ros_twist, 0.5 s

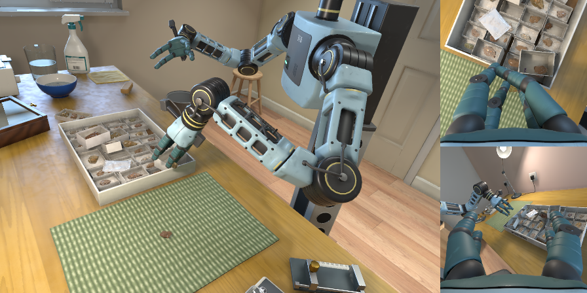R 500 -118 249, 15 98 -13, 92 -18 -36, 112, tips 19 -66 131, 19 66 131, -19 66 131, -19 -66 131. L 470 255 100, 40 -25 -88, -54 -84 -1, 0, tips 19 -20 124, 19 -30 140, -19 -14 140, -19 12 140. Camera 409 887 531, -9 -84 -53, -99 4 10

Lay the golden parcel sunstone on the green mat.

right_twist: {linear: {x: 0.000, y: 0.000, z: 0.000}, angular: {x: 0.00, y: 0.00, z: 0.00}}
right_gripper: {position: 0.112}
right_thumb: {thumb_x: 0.000, thumb_y: 0.000, thumb_z: 0.000}
right_index: {index_x: 0.000, index_y: 0.000, index_z: 0.000}
right_middle: {middle_x: 0.000, middle_y: 0.000, middle_z: 0.000}
right_ring: {ring_x: 0.000, ring_y: 0.000, ring_z: 0.000}
left_twist: {linear: {x: -0.051, y: 0.193, z: -0.055}, angular: {x: 0.01, y: 0.00, z: 0.52}}
left_gripper: {position: 0.000}
left_thumb: {thumb_x: 0.000, thumb_y: 0.002, thumb_z: 0.003}
left_index: {index_x: 0.000, index_y: 0.000, index_z: 0.000}
left_middle: {middle_x: 0.000, middle_y: 0.004, middle_z: -0.002}
left_ring: {ring_x: 0.000, ring_y: -0.006, ring_z: -0.003}
